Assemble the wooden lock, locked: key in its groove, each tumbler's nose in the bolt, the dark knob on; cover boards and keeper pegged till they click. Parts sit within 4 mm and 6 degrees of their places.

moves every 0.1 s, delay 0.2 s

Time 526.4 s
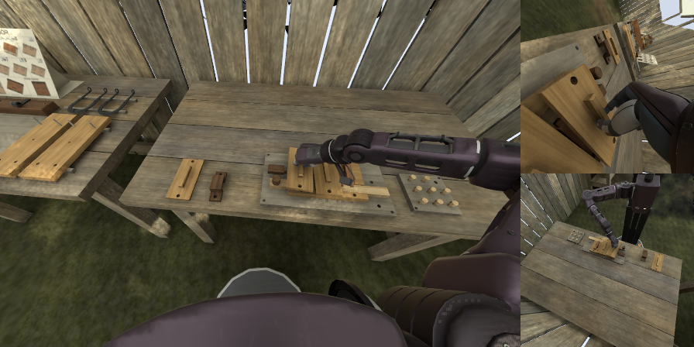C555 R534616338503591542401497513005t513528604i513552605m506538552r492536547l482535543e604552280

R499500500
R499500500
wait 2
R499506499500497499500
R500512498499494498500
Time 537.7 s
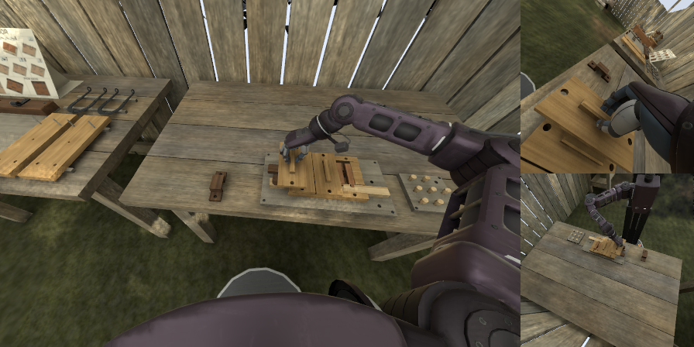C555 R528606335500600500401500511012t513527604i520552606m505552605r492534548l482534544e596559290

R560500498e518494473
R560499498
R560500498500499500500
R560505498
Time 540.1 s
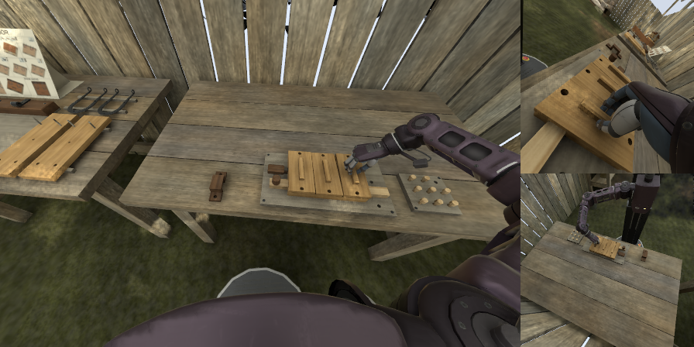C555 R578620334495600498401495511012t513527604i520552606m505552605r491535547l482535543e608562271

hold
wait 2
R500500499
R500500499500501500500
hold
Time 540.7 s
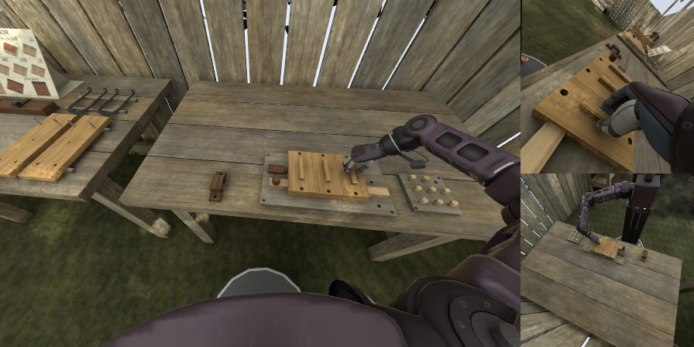C555 R577620334495600498401495511012t513527604i520551606m505552605r491535547l482535543e608562271

hold
Rt501506499i500496499m500496499r500501500
Rt500502500i500499500m500499500
Rt500499500i500501500m500501500r500499500
Rt500497500i500503500m500503500r500499500
Rt500496500i500505500m500505500
hold
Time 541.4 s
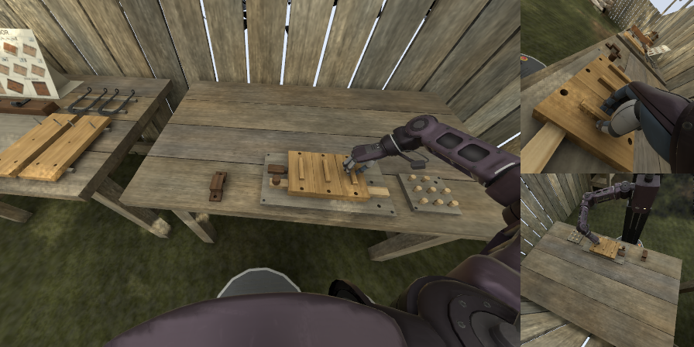C555 R577620334495600498401495512015t513525604i520553606m505553605r491535547l482535543e609562271

Rt500498500i500504500r500500501l500500501
hold
hold
hold
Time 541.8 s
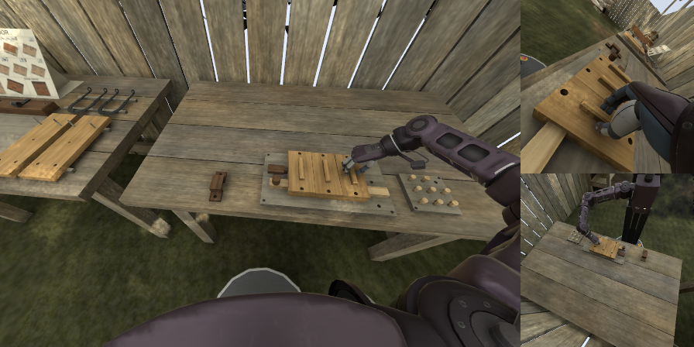C555 R577620334495600498401495512022t513523604i520557606m505557605r491535548l482535543e609562271

R499497500
R494485499500502500500
R485473499500505500500t500494500i500505500m500505500r500500502l500500501
R469474498500511499500t500482500i500516500m500517500
R454483498500517499500t500473501i500525500m500526500r500499505l501498503
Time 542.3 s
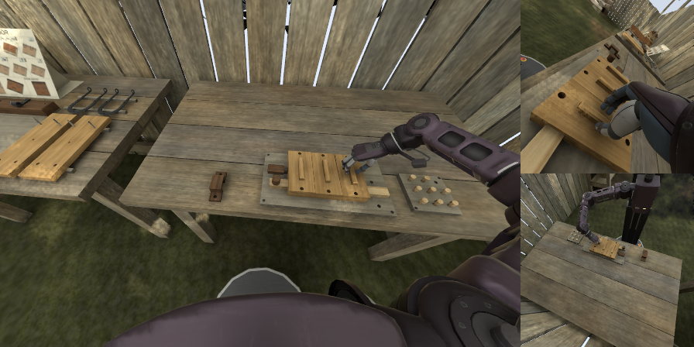C555 R576617334495600498401495514023t512523604i520558606m505557605r491535548l482535544e609562270

R445492497500521499500l500499503e502494497
R444497497501522500500r500499504e499495503
R444499497501521500500t500496499l500500501
R444500497500521500500r500500502l501500501
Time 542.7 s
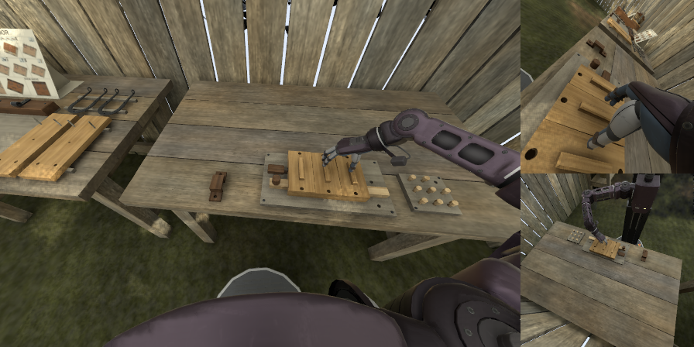C555 R559611333497600499407497536073t512497605i520582606m505582606r492534553l482533547e610559268

R444500498500521500500l501500501
R443500498500522500500l500500501
R443500498500522500500l500500501
R443499497500522500500l500500501
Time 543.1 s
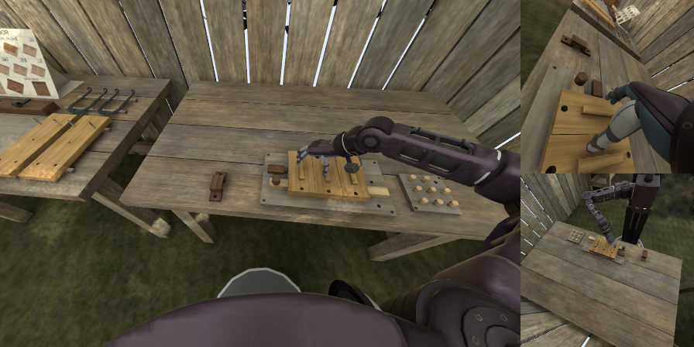C555 R538611333497600501420498560076t512495605i520584606m505584605r492534555l482533548e607559274

R444499498500522500500
R444499498500522500500l500500501
R444499498500522500500e450510544
R444499498500522500500e442499544
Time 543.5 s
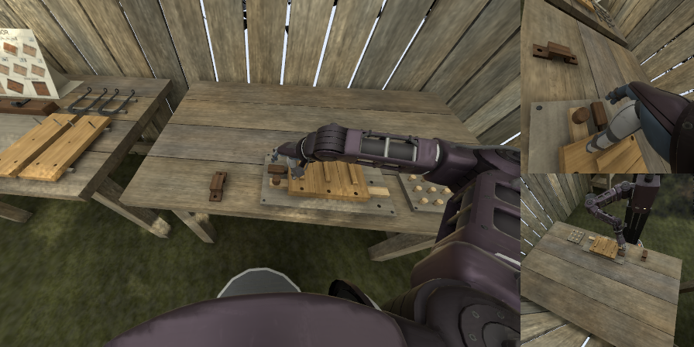C555 R516611332498600501441498581077t512495605i520584606m505584605r492534555l482533549e597563289

R444499498500522499500e434485543
R444500497499521499500e426469538
R444499497499521499500e421456531
R444499497500521500500e416450520
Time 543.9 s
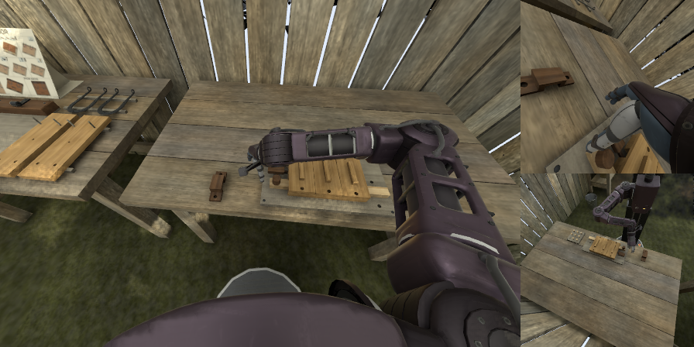C555 R494611331499600501467499594077t512495605i520584606m505584605r492534555l482533550e574563306

R445502497500521500500e415459508
R447506496500521500500e416470498
R459515497500516500500e438493495
R473521498500510500500
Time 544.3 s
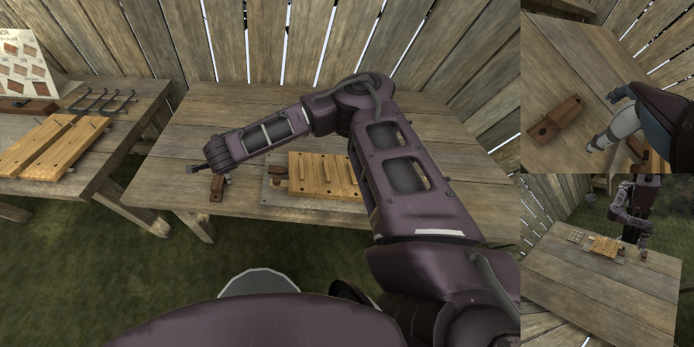C555 R473612330500600500495500600077t512495605i520584606m505584605r492534555l482533550e542546315

R488518498
hold
R500501499
hold
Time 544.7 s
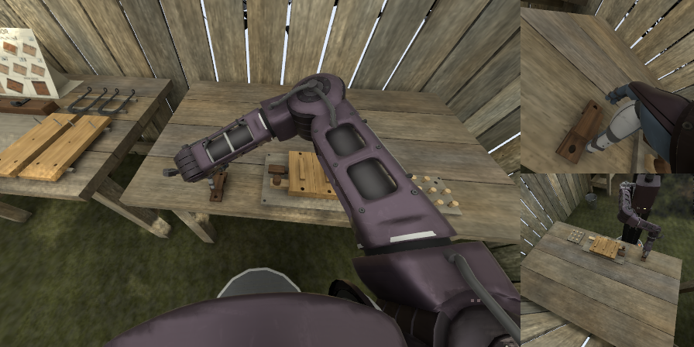C555 R464619330500600500508500600077t512495605i520584606m505584605r492534555l482533550e524547314

hold
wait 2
R501500499
hold
hold
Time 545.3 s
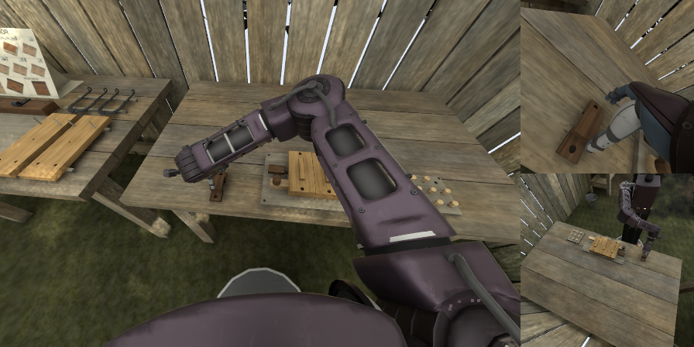C555 R464619330500600500507500600077t512495605i520584606m505584605r492534555l482533550e524548314

hold
R497510498t500503500i500497500m500497500
R496521498t500504501i500499500m500498500
R496527498501499500500t500502500i500498500m500498500
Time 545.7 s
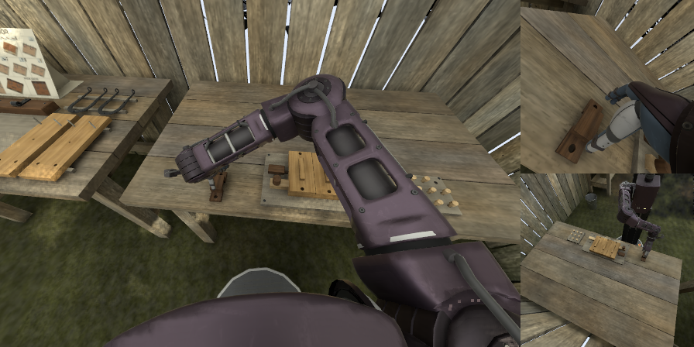C555 R464619330500600500507500600077t512495605i520584606m505584605r492534555l482533550e524548314

R498523498t500503500m500499500e497524499
R499514498t500500499e502519500
Rt500502500m500497500e501509500
Rt500499500i500501500m500500499
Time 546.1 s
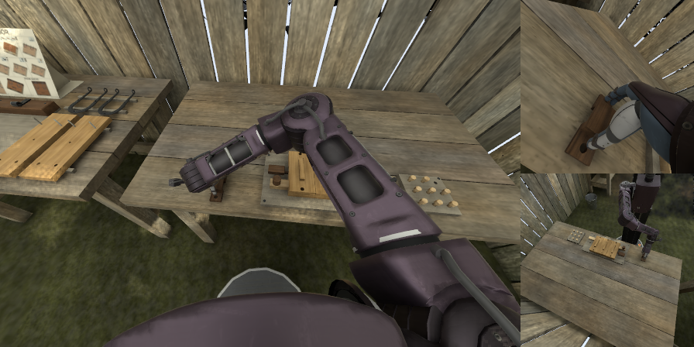C555 R463629329500600500506500600070t513499605i520581606m505582605r492534555l482533550e522556314

Rt500505500i500496500m500495500
R499500499t500511500i500490500m500488500
hold
Rt500508499i500491499m500495500
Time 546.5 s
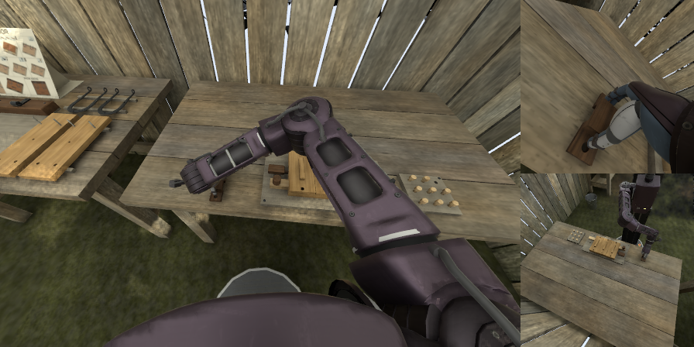C555 R463629329500600500506500600065t513501605i520579606m505579605r492534555l482533550e523557314

Rt500501500i500503500m500499500
Rt500506500i500502500m500498499r500500499l501500499
R500498499t501510500i499500500m500495499r500500497l501500498
R500488499
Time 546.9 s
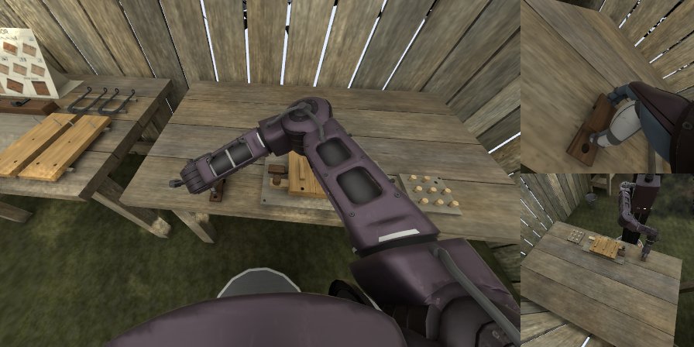C555 R463629329500600500506500600056t513505604i520574606m505573605r492534555l482533550e523557314

R500475499t500510500i500496500m500492500l500500498
R500460499t500510499i500495500m500492499r500500498l500500498e500461499
R500452499r500500498e500454497
R499454499i500496500r500500498l501500498e502459496
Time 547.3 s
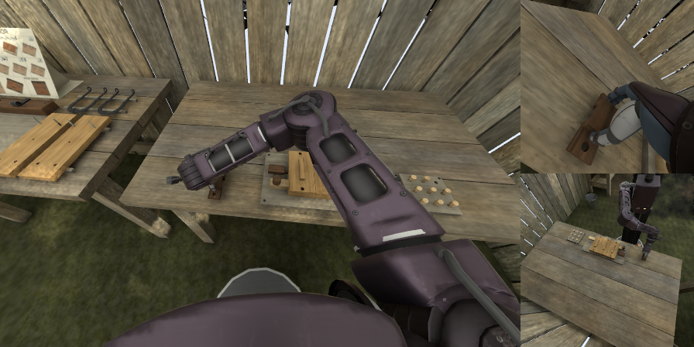C555 R463623329500600500506500600054t513507605i520574606m505573605r492534553l482533547e523554314

R499465499e503472496
R500480500t499511500i500497500r500500498l500501498e501483497
R500492500
hold
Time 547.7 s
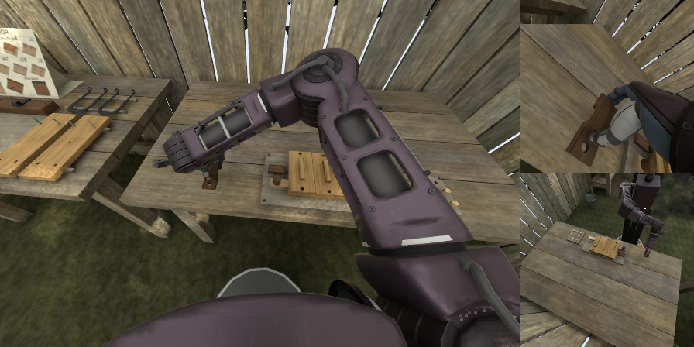C555 R463607329500600501506499600054t513506604i520573605m505572605r492533551l483533545e524538313

Rr500501498l500501499
hold
B501499497
B503495487
R500500499 B505489472
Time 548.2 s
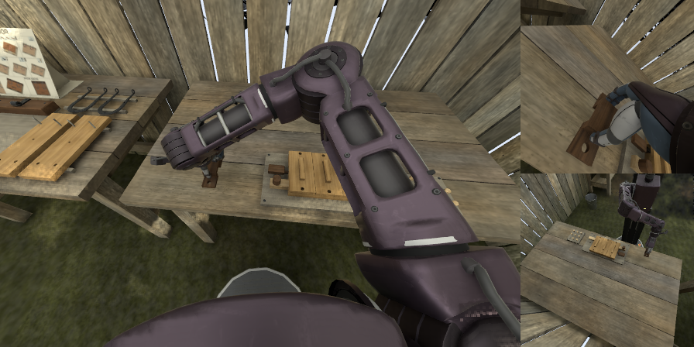C555 R463606329500600500506500600054t512506605i520573605m505572605r492534548l482535543e524536312

Rt501511499r500501499l500500499 B508483456
B510478443
B511474434
B512471428
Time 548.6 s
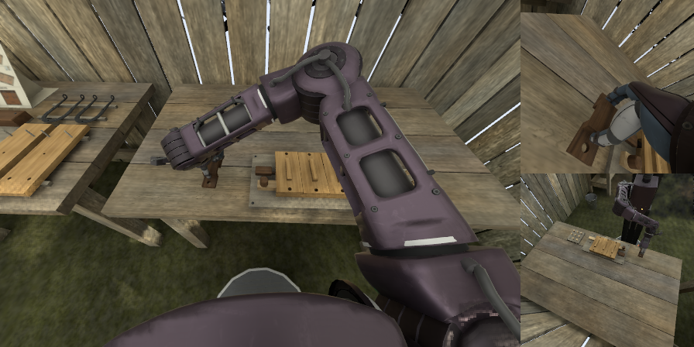C555 R463606329500600501506499600054t513506605i520573605m505572605r492535547l482535543e522537312

B513469424
B513469424
B512471427
B511474433
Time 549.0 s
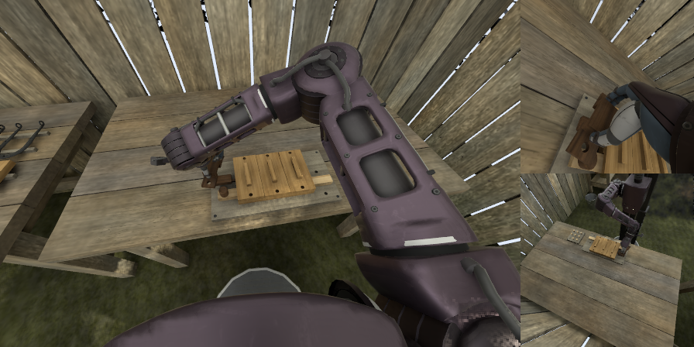C555 R463606329500600500506500600054t513506604i520573605m505572605r492535547l482535542e520537312

B509478442
B508482455
B505488469
B503494485
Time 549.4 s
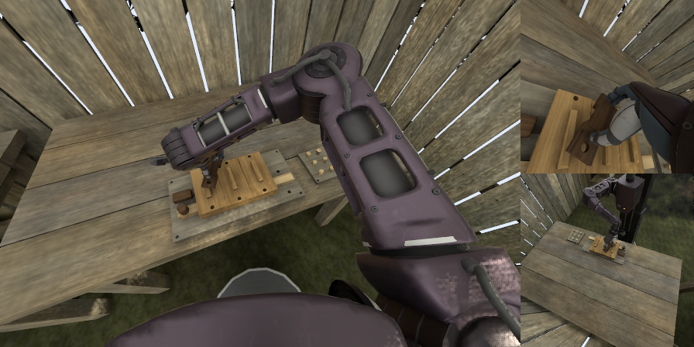C555 R463606329500600500506500600054t513506604i520573605m505572605r492535547l482535542e521537312

hold
hold
hold
hold
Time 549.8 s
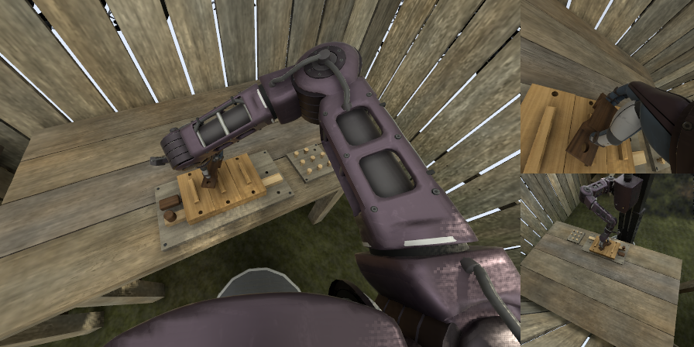C555 R463606329500600500506500600054t513506604i520573605m505572605r492535547l482535542e524537312

hold
Rt499511500r499501500
hold
hold
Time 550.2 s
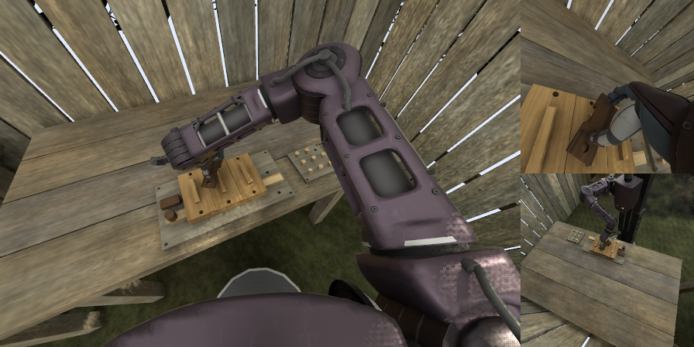C555 R463606329500600500506500600054t513506604i520573605m505572605r492535547l482535542e524537312

R512499499501496500500e510487499
R527499499502492500500e520476497
R543499500503488500500e538475498
R550499500504486500500e550484499
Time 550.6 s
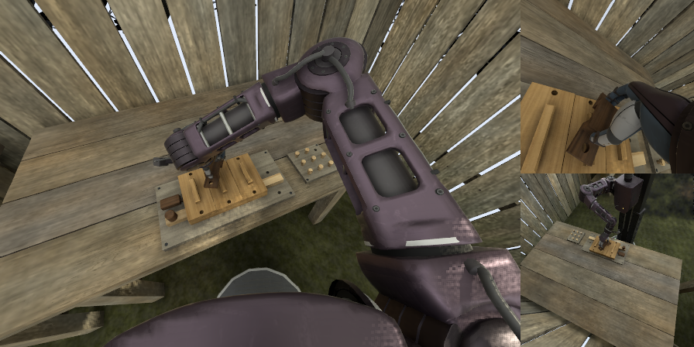C555 R466607329500600501503499600054t512506605i520573605m505572605r491536547l482535542e525535312

R554500500504485500500e560491498
R554500499504484500500e564496494
R553500499504484500500
R552501498504484500500e575513484
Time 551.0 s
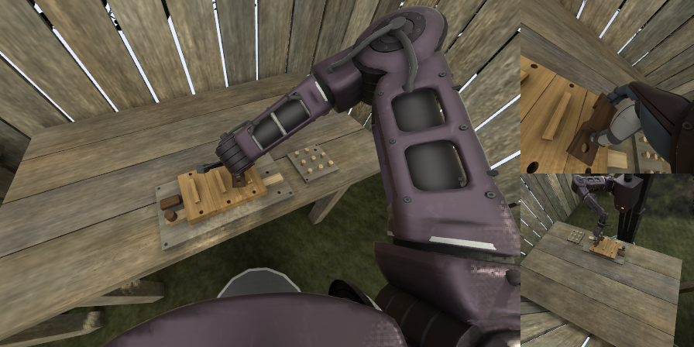C555 R485607330499600506484493599054t512506605i520573605m505572605r491536547l482535542e543528311

R551508499503485501500e578531479
R546517499503487501500e574544475
R532524500502492500500e549544481
R515525499501496500500
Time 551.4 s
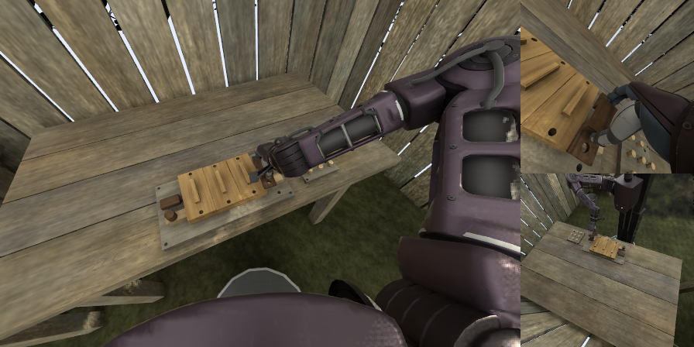C555 R505609330496599511464489593054t512506605i520573605m505572605r491536547l482535542e571533306

R504517500
hold
hold
Rt501511499
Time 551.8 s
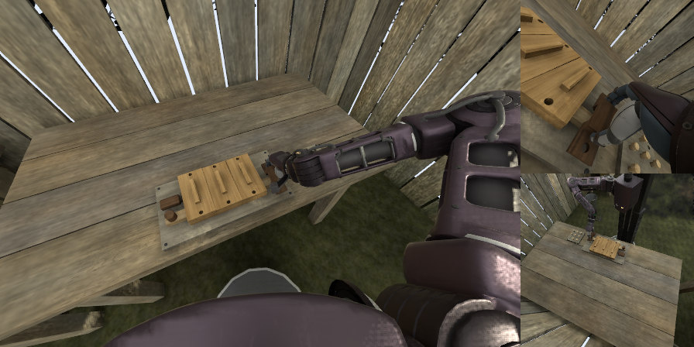C555 R511617329495599512458487590054t512506605i520573605m505572605r491536547l482535542e585546301

R499500499
R498503499
R498508499
R498509501
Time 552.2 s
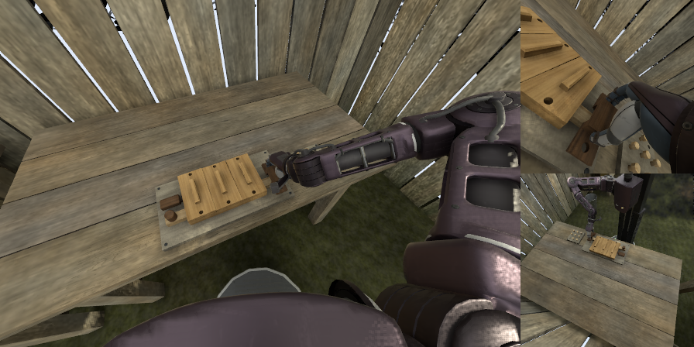C555 R512617330495599512459487590054t513506604i520573605m505572605r491536547l482535542e585547301

R498507503
R497504505497500498500
R496504505492500495500
R496505504490500495500e490495506
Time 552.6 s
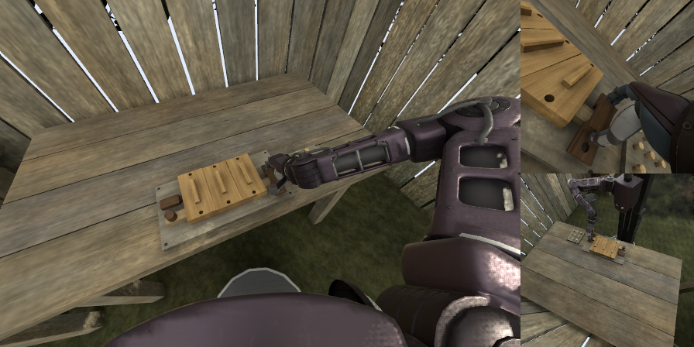C555 R511620330495599512459487590054t513506604i520573605m505572605r491536547l482535542e584549301

R498508501493500497500e495504503
R500510498e501511500
R501508498
R500505498
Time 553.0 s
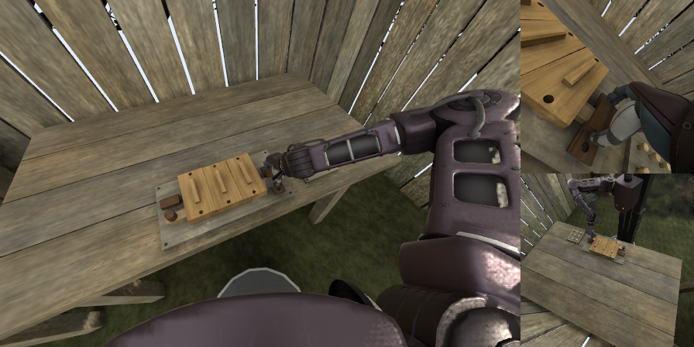C555 R511623331500600501458499591054t513506604i520573605m505572605r491536547l482535542e581548303

hold
hold
hold
hold
R499500500t500508500i500498500m500495499
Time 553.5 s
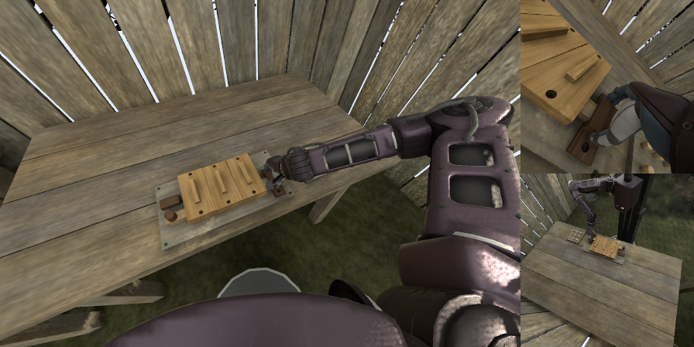C555 R511625331500600501458499591054t513506604i520573605m505572605r491536547l482535542e581550303

Rt500503500i500499500m500498500
Rt500499500i500501500m500501500
Rt500497500i500503500m500503500
Rt500495500i500505500m500505500
Rt500493500i500506500m500507500r500499504l500499503
Rt500495500i500503500m500505500r500499503
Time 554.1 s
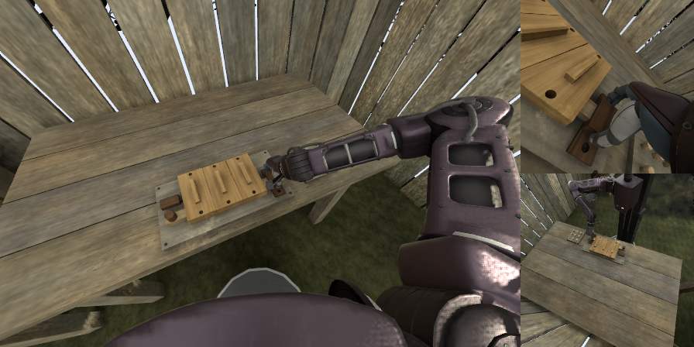C555 R511625331500600501458499591058t513504604i520575605m506575605r491536547l482535542e581550303

Rm500502500r500498506l501498505
R499497499r500500503l500499502
R501484499r500500503
R504470501500498500500t500501500r500500502l500500501
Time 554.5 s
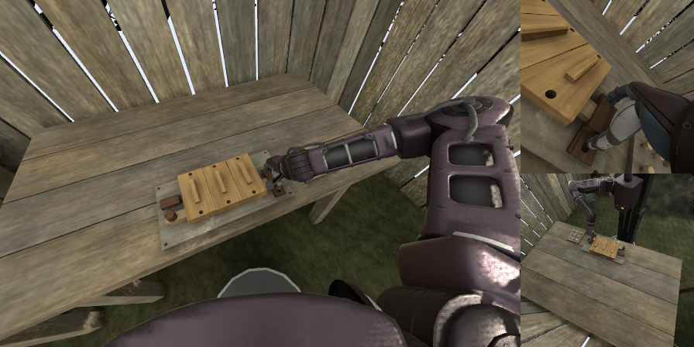C555 R511625331500600501458499591069t513498604i520579605m506580605r491534552l482533546e581550303

R514466504500491500500
R526471508500485500500t500507500i500495500m500494500r500499502l501500503e532482472
R534483511500481500500t500513500i500489500m500488500e536494468
R536493512499480500500t500513500i500489500m500488500e531504471
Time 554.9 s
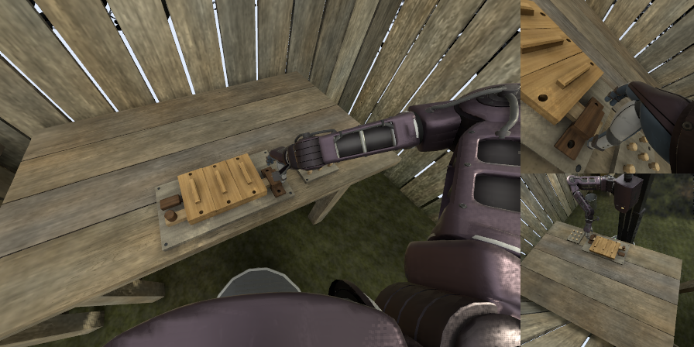C555 R514615332500600501452499588068t513499604i520579605m506580605r491534554l481533548e585544300

R536499513499479499500t500512500i500489500m500488500e525507475
R536500513500479499500i500492500m500492500e522509477
R536500513501479500500t500505500i500497500m500497500
R537500512500479500500t500502500i500495500m500496500
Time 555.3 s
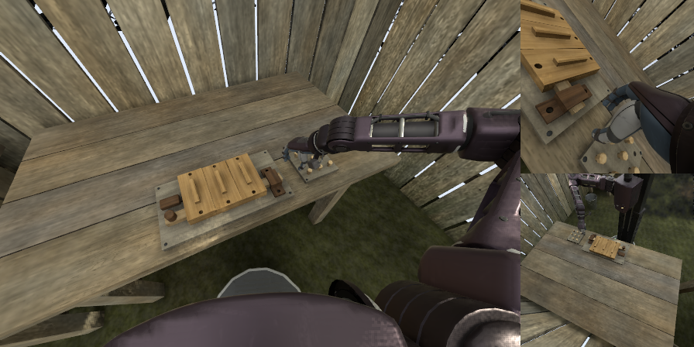C555 R528611337500600500430500572040t513513604i520566606m506566605r491534555l482533550e597543289

R536500513500479500500t500503500
R536499512500478499500t500504499i500496499m500497499
R535499512500478500500t501514497i499493498m500493498r500501498l500500498
R536500512500478500500t500503500i500497500m500498500r501500500l501500500
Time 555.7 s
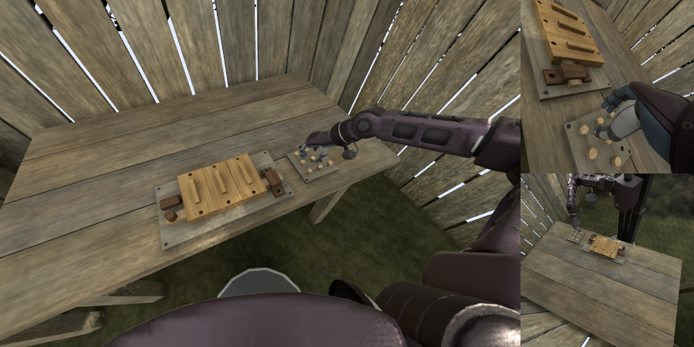C555 R543612343500600500414500550031t513517604i520560606m506561605r491534555l482533550e602547283

R535502512500478500500t501509498i499495499m500495499r500500499l500500499
R534505512500479499500t499494501i500503501m500503501r500500501l500500501
R526514509501484499500
R517522506501490500500r500500501
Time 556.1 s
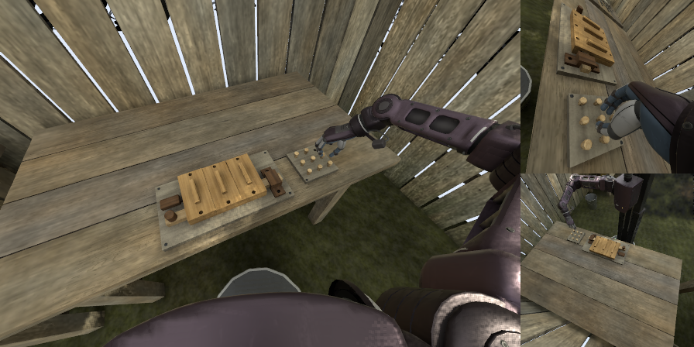C555 R558613348499600500403499523018t513526603i519555604m506556604r492534554l482533549e602552284

R508518502500495500500t500497501
hold
hold
hold
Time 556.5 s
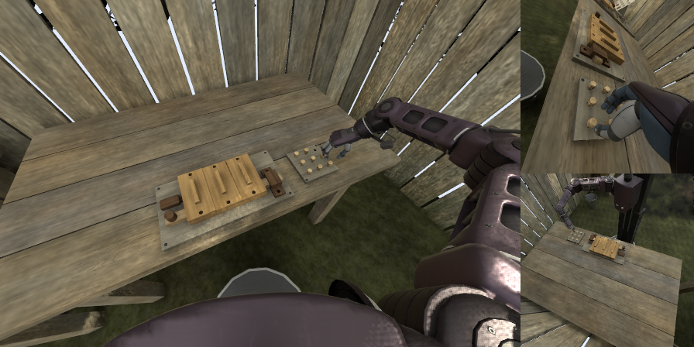C555 R564619350499600500401499510027t512519604i519559605m506560605r492534555l482533550e598557288

hold
R499508499501500499500t500501500m500499500e499500502
R499517498t500505499i500498499m500498499r500500499
R499522499t500503500i500498500m500497500r500500501
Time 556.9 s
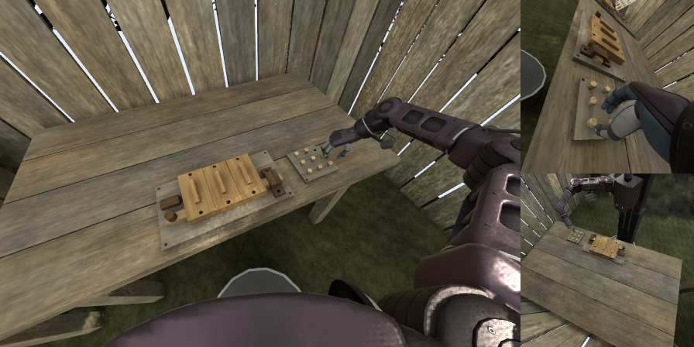C555 R564619350499600500401499510028t513519604i519559605m506560605r492534555l482533550e598557288

R499519499t500504499m500499500r500500499
R499512499i500499500m500499500r500500498l501500498
Rt500501500r500500499l501500500
Rt500502500i500499500m500498500r500500499l500500499
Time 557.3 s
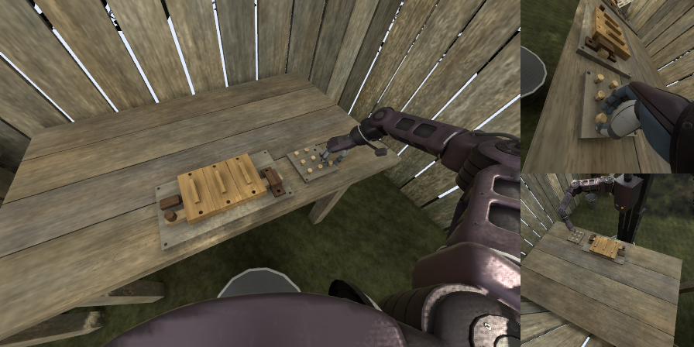C555 R564627350500600501401500510022t513523604i519557605m506557605r492534555l482533550e597559289

Rt500499500m499500500r500500501l500500501
Rt500502500i500499500m500499500r500500499l500500499
Rt500502500i500496500m500496500r500500501l500500501
Rr500500501
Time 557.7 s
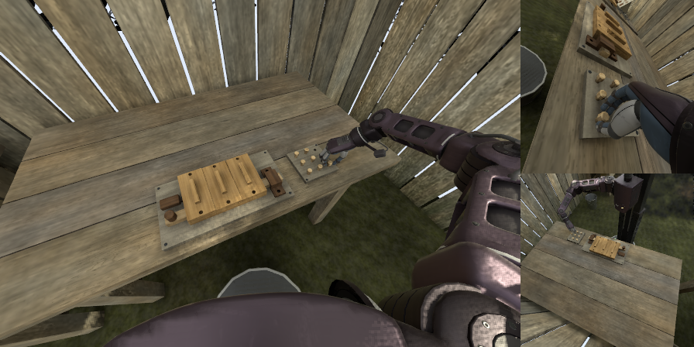C555 R564627350500600501401500510020t513524604i519556605m505556605r492534554l482533549e597560289

Rt500502500i500496500
Rt500502500i500496500m500496500
Rt500500501i500495500m500496500
Rt500498500i500501500m500496500
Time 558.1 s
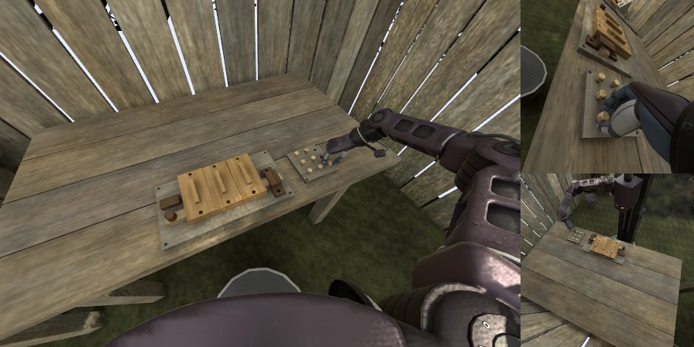C555 R564627350500600501401500510014t513526604i520553605m505553605r492534555l482533550e597560289

Rt500503500i500499500m500501500
Rt500506498i500499499m500501499r500500498l501500499
R499498499i500497499m500500499l501500498
R499490499t500505499m500498499r500500497
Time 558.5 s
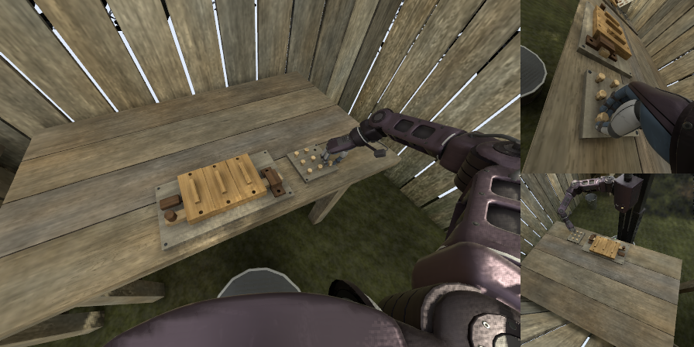C555 R564627350500600501401500510014t513525605i520552605m505551605r492534555l482533550e597560289

R499478499l500500498
R497463498
R492454496500499499500t501504499r500501499l500501499
R478457489500496499500
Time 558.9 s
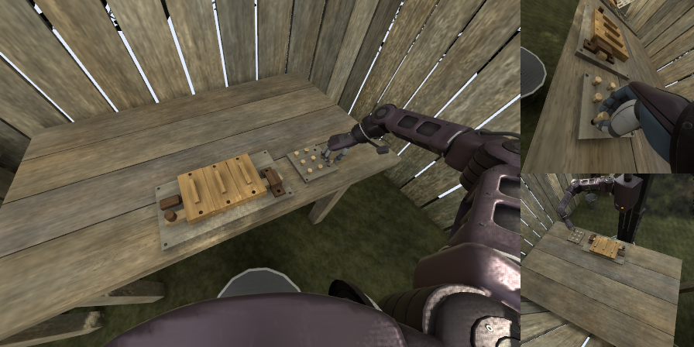C555 R564622350500600501401500510012t513527604i520551605m505551605r492534552l482533547e598558288

R462467482500493500500
R451483477499492500500e498485501
R445493475499491500500
R444499474500491500500
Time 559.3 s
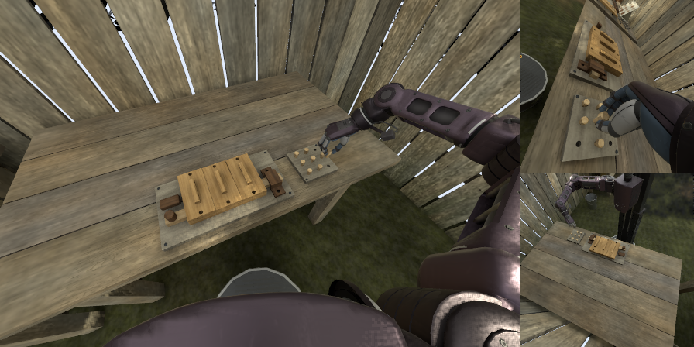C555 R554607345501600501400501504012t513527604i520551605m505551605r492534552l482534547e600552286

R444500473500491501500
R444500473500491501500e486495515
R443499473500490500500e481492519
R444499474500490500500e476493522
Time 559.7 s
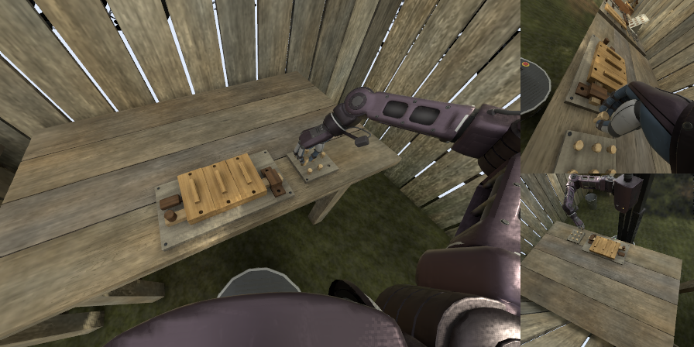C555 R533606335501600501400501492012t513527604i520551605m505551605r492534552l482534547e597548289

R445500474500491501500e474495522
R445500474500491501500
R444500473500491500500
R444500473500491500500
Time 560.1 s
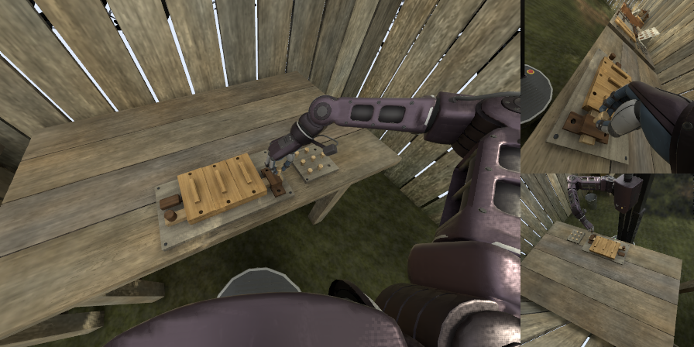C555 R511606325501600501402501480012t513527604i520551605m505551605r492534552l482534547e588545297

R445500474500491500500e457495523
R445501474500491501500e454495521
R447505475500491501500e451498519
R460514480500493501500e462505513
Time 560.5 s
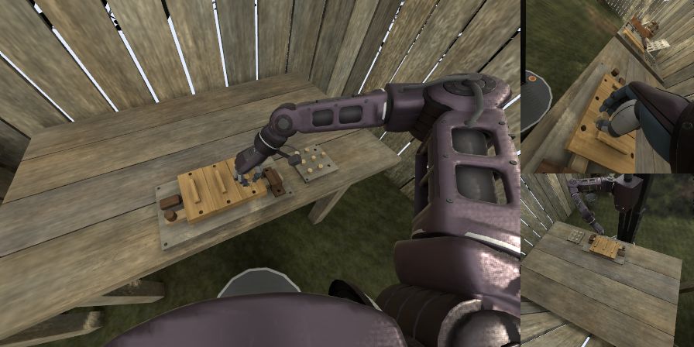C555 R490607315501600501406501467012t513527604i520551605m505551605r492534552l482534547e573544307

R474521487500496500500
R489517494
hold
R499501499500500501500
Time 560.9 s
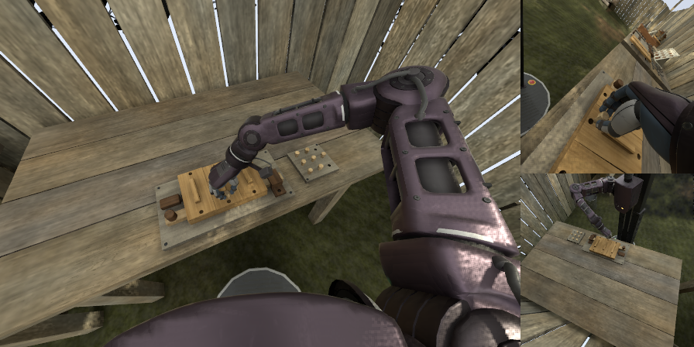C555 R476612308501600501409501460012t513527604i520551605m505551605r492534552l482534547e558544313

hold
hold
R499504500
R500508500500499500500
